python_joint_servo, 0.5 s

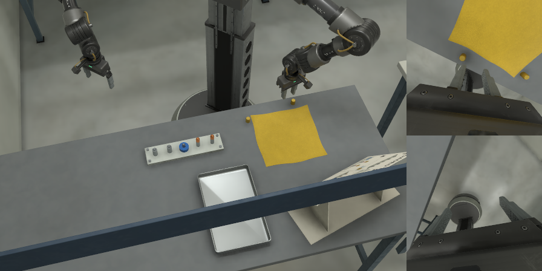R joints 74 36 -100 92 -71 -13 145, 503 -274 173, 0 0 -100, 0 -100 0, 110. L joints 32 77 -113 127 -15 -47 -14, 119 415 92, -1 0 -100, 87 -50 -1, 38. Torso joints 946. Base. Camera 1358 783 1690, -46 -30 -84, -51 86 -3
right.servo_j([1.296, 0.625, -1.747, 1.600, -1.235, -0.231, 2.526])
right.gripper.move(0.110)
left.servo_j([0.564, 1.342, -1.972, 2.213, -0.264, -0.823, -0.240])
left.gripper.move(0.038)
torso.move(0.946)
base.move(0.000, 0.000, 0.000)

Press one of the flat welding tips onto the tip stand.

right.servo_j([1.295, 0.626, -1.748, 1.601, -1.235, -0.233, 2.527])
left.servo_j([0.458, 1.323, -2.066, 2.094, 0.031, -0.745, -0.430])
